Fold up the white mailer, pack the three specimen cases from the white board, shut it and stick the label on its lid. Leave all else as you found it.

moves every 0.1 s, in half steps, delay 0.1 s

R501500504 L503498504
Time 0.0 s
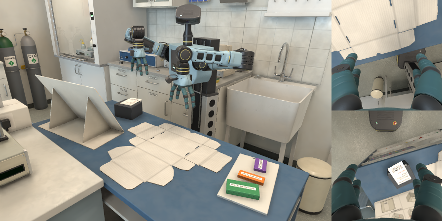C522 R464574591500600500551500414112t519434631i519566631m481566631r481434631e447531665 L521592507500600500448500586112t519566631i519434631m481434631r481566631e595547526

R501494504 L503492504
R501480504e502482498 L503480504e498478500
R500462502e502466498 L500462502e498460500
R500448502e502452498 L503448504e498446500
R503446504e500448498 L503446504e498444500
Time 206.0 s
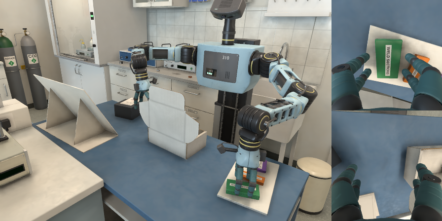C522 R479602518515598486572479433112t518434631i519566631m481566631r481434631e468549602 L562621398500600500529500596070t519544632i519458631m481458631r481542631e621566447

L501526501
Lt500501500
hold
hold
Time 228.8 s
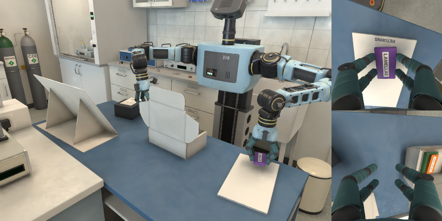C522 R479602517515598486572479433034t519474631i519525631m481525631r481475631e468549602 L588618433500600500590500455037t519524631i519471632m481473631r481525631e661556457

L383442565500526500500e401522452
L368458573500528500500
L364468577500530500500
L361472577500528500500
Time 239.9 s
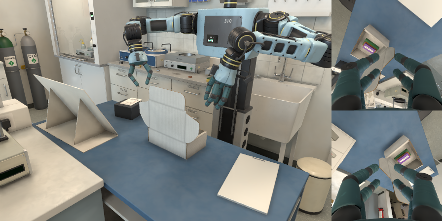C522 R475567501517594471598487513029t519477632i519522631m481522631r481478631e465512594 L541567440470594515494514401029t519522631i519478631m481478631r481522631e633525445

R497528459473424515500 L458528496482576525500
R502536458473426515500 L455534498482574525500e462516500
R507556455475434515500 L452556507484568523500
R514574454478444515500 L451574512485558519500
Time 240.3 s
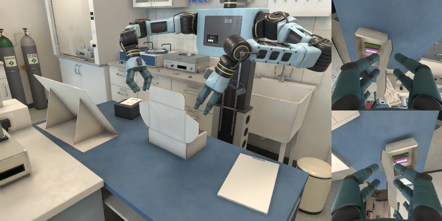C522 R475572494522591466585499553029t519477632i519522631m481522631r481478631e465515590 L534572439465591520454501411029t519522631i519478631m481478631r481522631e629528446

R520578463484462509500 L461580517490540512500
R521570472 L471568519
R515546486 L485546516
R510524496
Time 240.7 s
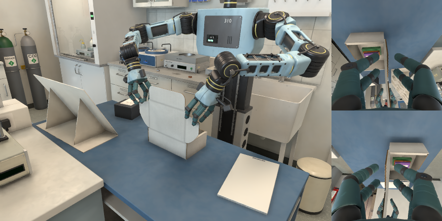C522 R477584487526589464568509572029t519477632i519522631m481522631r481478631e467521583 L527584441463590524432491427029t519522631i519478631m481478631r481522631e623532447

hold
hold
hold
hold
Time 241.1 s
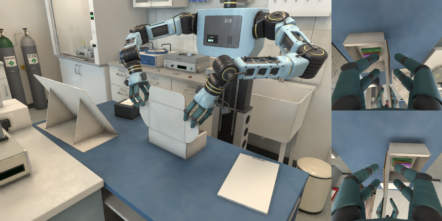C522 R478586487526589463568510573029t519477632i519522631m481522631r481478631e467523583 L526586442463590524432491427029t519522631i519478631m481478631r481522631e622534447

hold
hold
R500498503
hold
R500498503
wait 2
R501498501501504499500t500506500i500495500m500495500r500505500 L500500500503494500500t500494500i500504500m500504500r500495500
R504500502504512496500 L501500501504486499500
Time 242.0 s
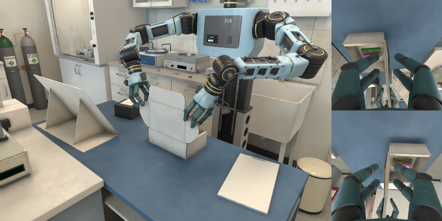C522 R478586487526589463568510573029t519477632i519522631m481522631r481478631e467523583 L526586442462590524432491427029t519522631i519478631m481478631r481522631e622534447

R507500505510528488500t500506500i500495500m500495500r500505500e499492493 L504500504513470493500t500494500i500504500m500504500r500495500
R512500508516546479500t500505500i500495500m500495500r500505500 L508500512522452485500t500496500i500504500m500504500r500495500
R517498512524566470500t500506498i500492498m500492498r500508498 L511500517532432479500i500504500m500504500
R524498514530582464500t500502500i500497500m500497500r500503500 L512498525538416473500t500498500i500501500m500502500
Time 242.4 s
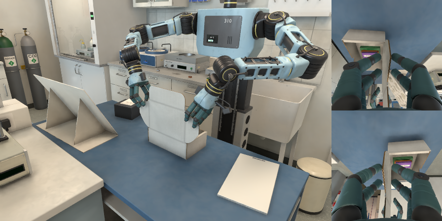C522 R478586487526590464577503564016t519484632i519517631m481517631r481483631e467522582 L526586442462589524442497419017t519516631i519482631m481482631r481517631e622534447

R528498512536594459500 L507498529544406471500t500494498i500507498m500508498r500492497
R531498510537602458500 L504498531547400468500t500499499i500502500m500502500r500499500e496502501
R534498504538606456500t500501499i500501500 L500498533547396465500e490500501
R534500498540606458500m500499500 L496498534547394465500i500499501m500502500
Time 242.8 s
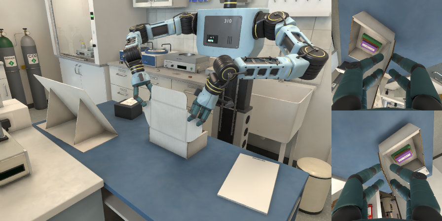C522 R482586489528590467595477520013t519484632i519514631m481515631r481486631e467521583 L528586446464590526487523403011t519514631i519487630m481485631r481511630e623535448

R531500493540606458500t500503499 L492498532545394464500r500500501
R530500488541606459500t500504499e504498472 L486500529545394464500t500494498i500505498m500506498r500494498
R527498485541606459500t500505498m500498499e504494469 L482498528544396462500t500491497i500510496m500510496r500490496
R525498483538598462500t500503499i500495500m500494499r500505500e504492469 L481498523541402465500t500489496i500512495m500512495r500488495
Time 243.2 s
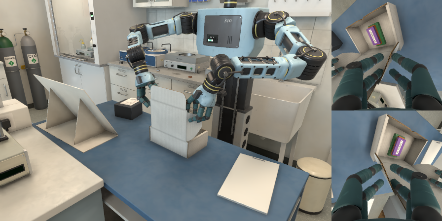C522 R487586488531590469582459460015t519483632i519514631m481515632r481486631e467521580 L527586451466590528546542422014t519517631i519487630m481486631r481512631e621535448

R517498487528572474500t500501499e504494475 L485498516529428473500t500486494i500516492m500517491r500484491
R512498492516542485500m500495500r500505500e503500483 Lt500487494i500515492m500518490r500483490
Ri500495500m500496500r500505500 L498500507507482493500t500486494i500518490m500521489r500480489
Rt501500500i500495500m500501500r500501500 Lt500485493i500521487m500524486r500478487
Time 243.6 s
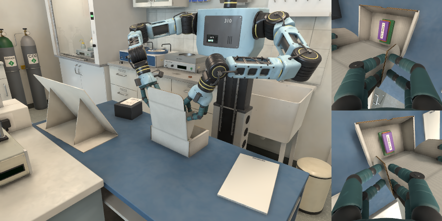C522 R490586485532590471549458423010t518484631i519510631m481510631r481490631e468520577 L524586453468590529580542457000t519510629i519494628m481491629r481506628e618536448

R503500503i500495500m500501500 Lt500483491i500524484m500526484r500476484
Rt500504499i500494497m500492497r500509496
Rt500513495i500483490m500478489r500522489
Rt500521490i500474481m500468480r500531480 Lt500484492r500476485
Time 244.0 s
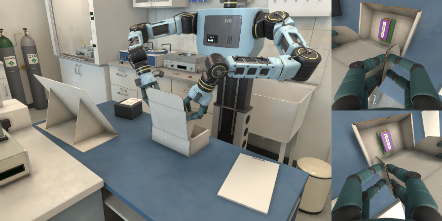C522 R490586486532590471546458421004t519484631i519504630m481510631r481491631e468520577 L524586454468590529581542459000t518509629i519494628m481491628r481506628e618536448

Rt500521489i500474481m500467478r500532478
R503498503499500501500t500519490 L503500503501498501500
R510502510491500508500t500518491i500474481r500530479 L510504510494498508500
R518506519481500515500 L518508519485498516500
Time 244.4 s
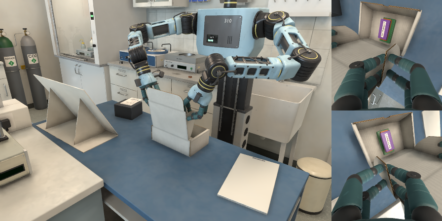C522 R490587486532590471546459422000t519488629i519503629m481508631r481494630e468520577 L524586454468590529581542459000t518509629i519494628m481491628r481506628e618536448

R529514531471500524500 L527516529472498526500
R535524541462500533500 L535526538463500534500
R541536544455500539500 L539538543456500541500
R542546545450500543500 L539550543454500545500
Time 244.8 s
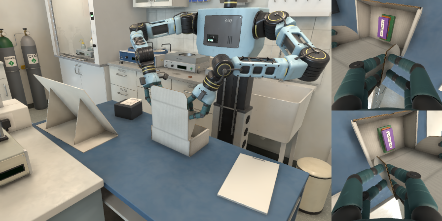C522 R493588489521589460552455427000t519488629i519503629m481508631r481495630e467520584 L527587457457589517576546454000t518509628i519494628m481491629r481505628e627537449

R542554543449498545500r500528482 L537558540453500546500
R540560540447498543500 L534564537453500546500
R537562534447498543500m500467478r500528481 L528568534454500545500
R534564531449498542500 L524570532457500545500
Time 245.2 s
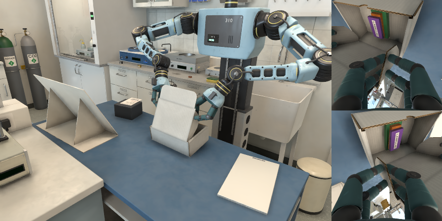C522 R498594495499577437564452440000t518488629i519503629m481509631r481496629e468527595 L533593463435576493563549440000t518509628i519494628m481490629r481503627e643539454

R530560527455500536500 L522566529463500540500
R526554522462500533500 L519558526469500531500
R519540518475498520500 L512544519481500520500
R510528507487498509500 L504532510
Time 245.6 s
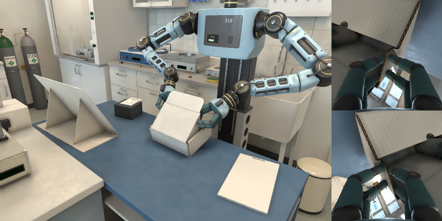C522 R502602499483556419576454453000t518489629i519503629m481509631r481496629e475541603 L536601466419554477551546427000t518509628i519494628m481490629r481503627e652548465

hold
hold
hold
hold
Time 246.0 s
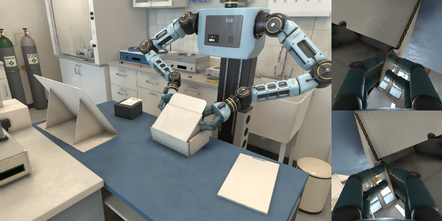C522 R503604500480549415578456456000t518489628i519503629m481509631r481496629e477544605 L538603468416547474548544424000t518509628i519494628m481490629r481503627e654551470

R497510497504496502500t500512495i500479486m500474485r500522487
R496510498505492506500t500504498i500492496m500491496r500508496
R494510500505488512500t500499500i500501500m500501500r500499500e492490494
R494510503506486516500t500496500i500503500m500503500r500497500
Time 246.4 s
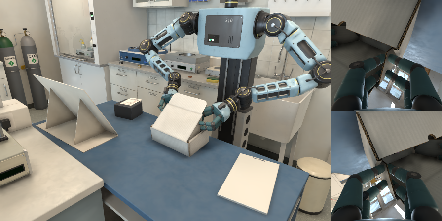C522 R503604500480549415580458457000t518490628i519505630m481509631r481495629e477544605 L538603468416547474548544424000t518509628i519494628m481490629r481503627e654551470

R498508510508488517500t500493501i500503499m500505500r500496500
R506502519508488517500t501484503i500515500m500512500r500485501
R517498533509490513500t501480504i500518500r500484501
R529492549511490512500t501478504i500512501m500507500r500485501
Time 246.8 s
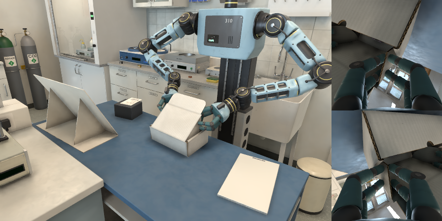C522 R504604501482550415586466462012t518486628i519514631m481517631r481484630e476543605 L537603468415547474548544424000t517509628i519494628m481488629r481502626e654552470

R534488566514492509500t501479503i500504500r500489500 Lm500530482r500482488
R529486582514492506500t501491502m500499499r500498500 Lt501485492i500523485r500486491
R503482595511494503500t500511498i500491498m500490497r500511498 Lr500484489
R472480602513492505500t500517497i500489497m500488496r500514497
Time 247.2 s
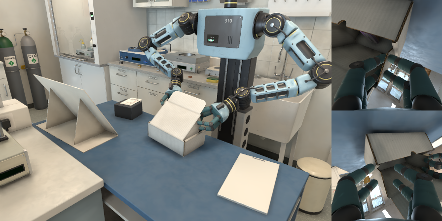C522 R509602512484554417589472464036t519470632i519522631m481521631r481473631e476540610 L537604468416547474548544424000t517508628i519494628m481487630r481499625e654551470

R451472586525474512500t500503500i500497501m500497501r500502501
R446464556539452521500t500508501i500499502m500499502r500507502
R454456521549436526500t500502501i500499502m500500502r500501502
R463450493551430526500t500504500i500496500m500497501r500504500
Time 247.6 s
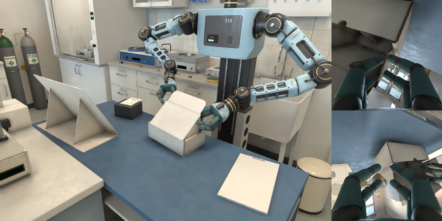C522 R503598525491565425596484475016t519484631i519516631m481514631r481483631e476526623 L537604468416547474548545424000t517508628i519494628m481487630r481499625e654551470

R475448476554426526500t500503499i500495498m500495499r500505498
R484444465558420528500t500511496i500484493m500484493r500518493e458458422
R493440457565414529500t500501500i500497499m500497499r500503499e448456376
R505434446570410531500t500506498i500489496m500489496r500510496
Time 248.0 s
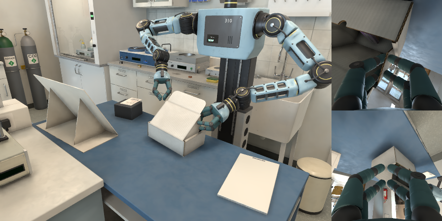C522 R498591523505584446599502511000t519491629i519506628m481506628r481493628e472517620 L537604468416547474548545425000t517508628i519494628m481487630r481499625e654551470

R520426433570408531500t500498501i500502502m500501501r500499501
R537420416568410532500t500505498i500494498m500493497r500508497
R560426403560422529500t500498502i500507503m500506502r500496502
R583448396544444522500r500496502
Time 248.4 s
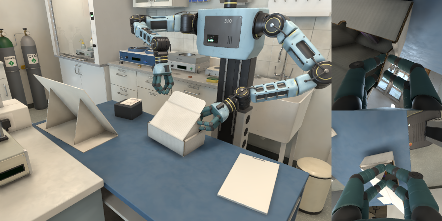C522 R500582515507598479585505552000t519491629i519505628m481506629r481492629e465509593 L537604468416547474548544425000t517508628i519494628m481487630r481499625e654552470

R600476396526466514500e557482311
R609500399e567498343 Le493494490
R602514410e567506372
R583526431
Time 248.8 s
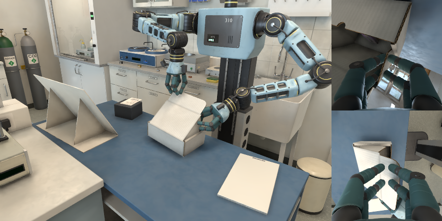C522 R513576499500600500569500573006t519489631i519511631m481511631r481489631e472505561 L537604468416547474548545425000t517508628i519494628m481487630r481499625e654551470

R558526454 L500510500
R532518476
R515510489
hold
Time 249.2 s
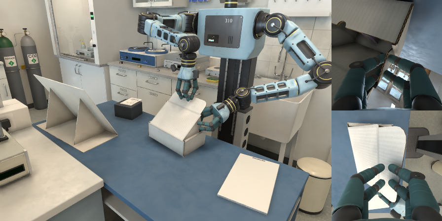C522 R525580489499600501568500573006t519489631i519511631m481511631r481489631e480507549 L537604468416547474548545424000t517508628i519494628m481487630r481499625e654551469

hold
Ri500502501m500501501
hold
Rm500502501 L501510499505500493500t501492496i500514492m500518492r500490494
L503510497499502493500t500499500i500501500m500502500r500499500
Ri500502501 L504510496493504490500t500502500i500498500m500498500r500502500
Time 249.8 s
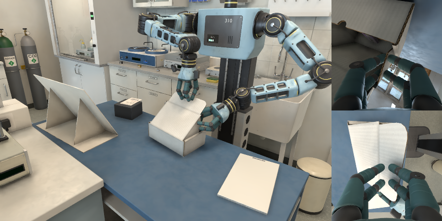C522 R525580489499600500568500573006t519489631i519511631m481511631r481489631e480507548 L537604468416547475548544424000t517508628i519494628m481486630r481499625e654551469

Ri500501500m500501500 L506508495488508490500t500504501i500497500m500497500r500504501
L510502499486510491500t501509500i500491500m500494499r500514502
Ri500499500m500499500 L515494508485510492500t501512501i500489501m500493499r500517504
Ri500499500 L526490522486510494500t501509502i500490502m500492500r500515504
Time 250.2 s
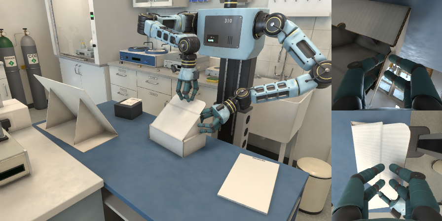C522 R525580489500600500568500573007t519489631i519512631m481512631r481489631e480507548 L537605467417549475547538420008t517513629i519489629m481481631r481504626e653550468

L537488537488510492500m500498501r500511504
L548488546490510490500m500502501
L559484549495508488500r500504501
L577482533498506489500t500490500i500504500m500509500r500496500
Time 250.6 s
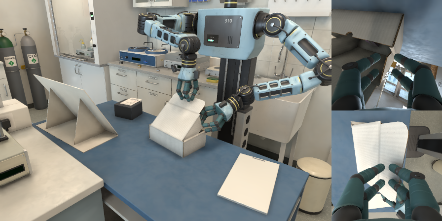C522 R525580489499600500568500573007t519489631i519512631m481511631r481489631e480507548 L541604470417551476544531416026t518522631i519480631m481475631r481519630e657547467

L596480501502502493500m500511500
L599482471514490492500t500495500m500505500
L574484456537466487500t500497500i500504500m500505500r500496500
L540486455557444482500i500504500m500503500r500496500
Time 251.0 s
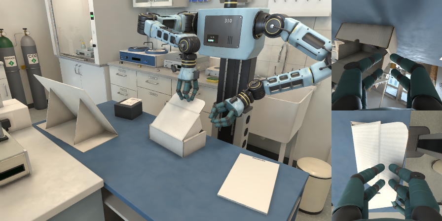C522 R525580489500600500568500573007t519489631i519511631m481511631r481489631e480507548 L554601474420555477544528414015t518514631i519483631m481484631r481517631e665534466

L511488459570430476500i500504500m500503500r500496500
Rm500501500 L494490467576424473500i500501500r500499500
R498500504 L484492474579424473500t500495498i500506498m500507497r500494498
L480492478579424473500t500499500i500501500m500502500r500499500
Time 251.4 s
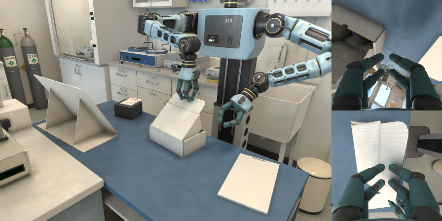C522 R525580489499600500568500573007t519489631i519511631m481511631r481489631e480507548 L561600465435572474572546448009t518512631i519487631m481488631r481513631e664529462

L478492479580424475500t500497499i500505498m500506498r500494498
L477492481580424475500t500502501i500499501m500497501r500501501e441540478
L475492476580422475500m500497501
L474492475580422475500
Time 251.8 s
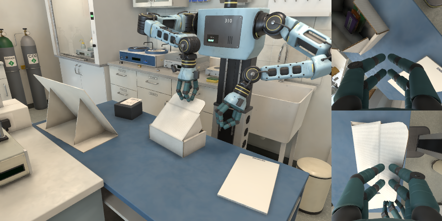C522 R525580489499600500568500573007t519489631i519511631m481511631r481489631e480507548 L559599461453587484588547496003t518509630i519490630m481492630r481509630e657535460

L470492473579422476500
L463494472576420476500
L453496470572416477500
R503504506 L435500465566412477500
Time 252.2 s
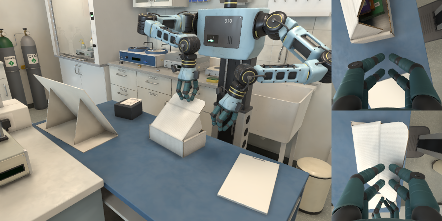C522 R525580489499600500568500573007t519489631i519511631m481511631r481489631e480507548 L554599456469595511580520556007t518511631i519488631m481489631r481511631e647541457

R508512512 L412506461556406478500
R513522517 L390510460546400476500
R517534525 L375514466539398475500
R519544526501500499500 L368514484535398473500
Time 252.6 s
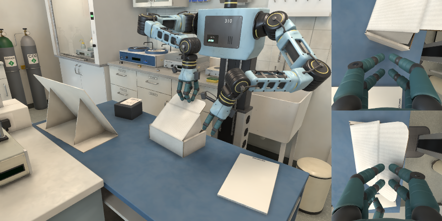C522 R526582490499600500568500573007t519489631i519511631m481511631r481489631e480508548 L542599450471592528543486589007t518511631i519488631m481489631r481511631e631548457

R517554525503500497500 L365514513532402473500
R516562520504500496500 L367514539529406470500
R512568516506500495500m500502500 L368512557529410470500
R508574512507500493500 L373520563527416470500
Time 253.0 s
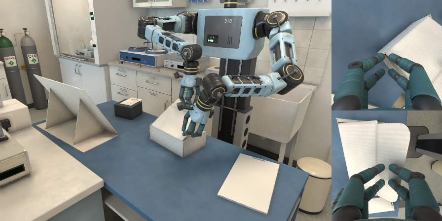C522 R529590493500600501568499573007t519489631i519511631m481511631r481489631e480512548 L521602449470590531488464593007t518511631i519488631m481489631r481511631e610552459

R504576507509500492500e513542493 L383538565524424473500
R503572506509500492500e513540496 L406554554518438478500
R507564510510500490500m500501501e514538495 L442562537510460488500
R511550512510500490500e511532498 L475556520
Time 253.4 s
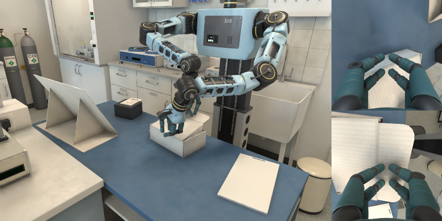C522 R530601494505600506568492573007t519489631i519511631m481512631r481489631e482519547 L502607459471590532446457572007t518511631i519488631m481489631r481511631e590551467

L495538507499492499500
Rm500499500 L503518503
hold
hold
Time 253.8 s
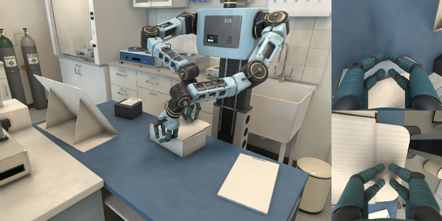C522 R531608496509599511568486572007t519489631i519511631m481513631r481489631e484523546 L498614461471590531438457566007t518511631i519488631m481489631r481511631e585551471

Rt499499500
R500500503
R505502509499504499500 L500500506500502500500
R516502520499514499500 L494502511500506500500
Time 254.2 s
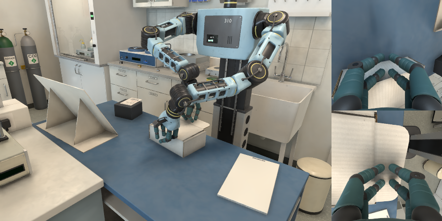C522 R531608496509599511568486572007t518489631i519511631m481512631r481489631e484523546 L498614461471591531438458566007t518511631i519488631m481489631r481511631e586551471

R531504534500518500500 L489502518500512500500
R545504546 L486504524499514501500
R551508549500508500500 L488504522499514501500
R545516543499504501500t501500500
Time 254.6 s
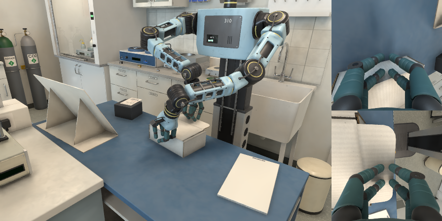C522 R536608500510599510573486567007t518488631i519511631m481512631r481489631e483524547 L496615464473591533442458570007t518511631i519488631m481489631r481511631e583550472

R538526535496502504500
R530536527493500507500t501501500
R525542524487500515500
R519550518476500527500
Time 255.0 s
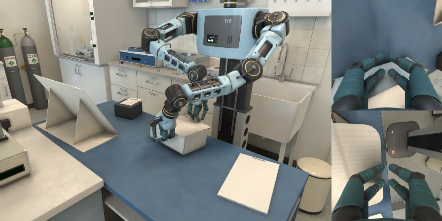C522 R541612506507599507574490567007t519489631i519511631m481512631r481489631e484526547 L496615465473591533445458572007t518511631i519488631m481489631r481511631e581549473

R512552513466500540500
R505548506459500547500
R500540500453500549500t499499500e552520462
R495532494450500552500r500498501
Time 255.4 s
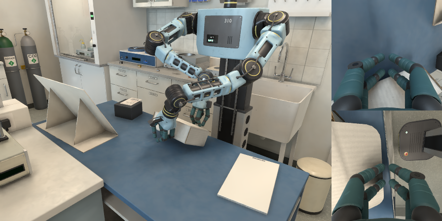C522 R542621507486599490573517566006t519489631i519511631m481512631r481490630e489529543 L496615465473591533445458572007t518511631i519488631m481489631r481511631e581549473

R492518488454498548500
R488496484463498537500
R481476479476500525500
R474462475 Lr500501500
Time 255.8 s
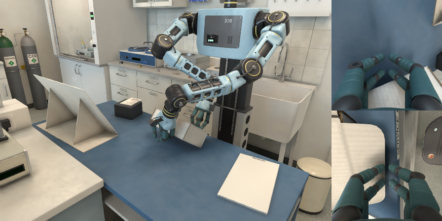C522 R540623505464587468565549559006t518489631i519511631m481512631r481489631e498533538 L496615465473591533445458572007t518511631i519488631m481489631r481511631e581549473

R467454473t501494501i500505500m500504500r500493501
R462442467500500500500r500492501
R459440464503500497500t500496500r500494500
R455446460r500498500
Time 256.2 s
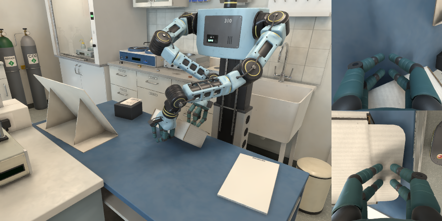C522 R536616501461585465563553557014t519485631i519514631m481514631r481484632e496528537 L496615465473591533445458572007t518511631i519488631m481489631r481511631e581549473

R458462463503500497500
R464484468500500500500r500501500
R475508479497500503500 Lr500500501
R489532491494500505500
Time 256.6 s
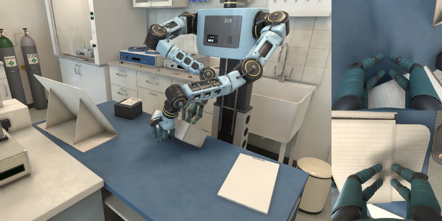C522 R529610494462586466564551558016t518484631i519516631m481516631r481484631e491522539 L496615465473591533445458572007t518511631i519488631m481489631r481512631e581549473

R499538499494500505500r500499500
R500538500496500504500
Rt500499501i500499500 L500502500r500501500
Rt500504500i500494498m500494498r500506499
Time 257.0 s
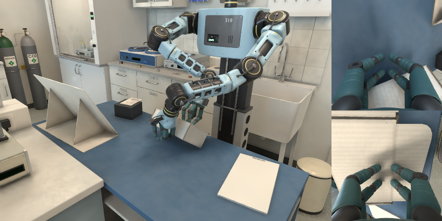C522 R529611495458583463561556555018t518481630i519515631m481515631r481482630e493524538 L496614465473591533445458572007t518511631i519488631m481489631r481511631e580549473

Rt500509498i500488495m500488495r500514496
Rt500515496i500482492m500481492r500522492
Rt500516495i500483491m500483491r500522491 Lr500502500
R493526495t500514496i500490495m500490494r500512494
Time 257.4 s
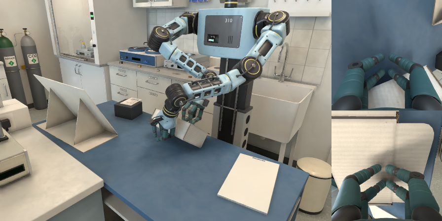C522 R529612494456582462561558555001t519485628i519502626m481505627r481493627e494524538 L496615465473591533445457572007t518511631i519488631m481489631r481511631e580548473

R494516500t500507499i500499500m500494497r500508497
R494508503t500502501i500502501m500497499r500504499 L493502495r500501501
R496502504t500501502i500504502m500499500r500502500 L484500485
R498498504t500500502i500505503m500501501r500500501 L474488478
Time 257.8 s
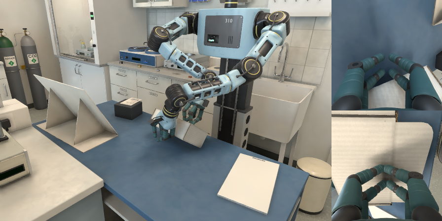C522 R529612494458583463561556556000t519489627i519502626m481506627r481493627e493524538 L496615465473590533445457572007t518511631i519488631m481489631r481512631e580548473

Rt500499502i500506503m500503501r500498501 L462466470500500500500
R498500504503500494500t500495503i500512504m500510503r500491503 L464452473r500499499
R497496503506500492500m500512504 L475450482
R497498500t500494502i500512504m500512504r500494502 L490464493
